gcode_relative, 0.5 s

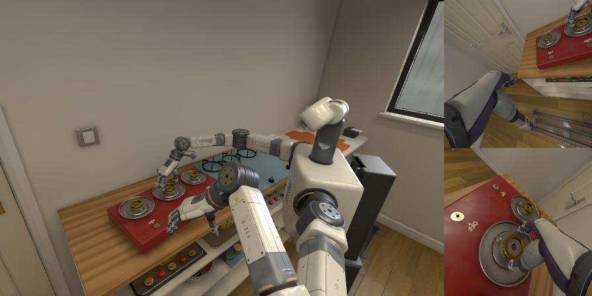R 676 -100 106, -1 -1 -100, 45 89 -1, 60, tips 15 9 125, 24 84 126, 7 83 125, -10 43 56, -22 42 51. L 400 301 291, 0 0 -100, -100 0 0, 96, tips 15 12 123, 21 -106 124, 4 -106 125, -13 -107 122, -28 -104 102. Base. Camera 255 729 754, 18 -89 -42, -97 -22 6

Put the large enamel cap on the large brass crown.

T1 G91 G1 X-28.6 Y-17.8 Z34.2 A0.0 B0.0 C0.0 S84.3
T1 M100 (thumb) -0.1 -11.1 0.1
T1 M100 (index) 0.1 10.8 0.0
T1 M100 (middle) 0.0 12.6 0.1
T1 M100 (ring) 0.3 -1.8 5.6
T1 M100 (little) 0.7 -2.5 3.5
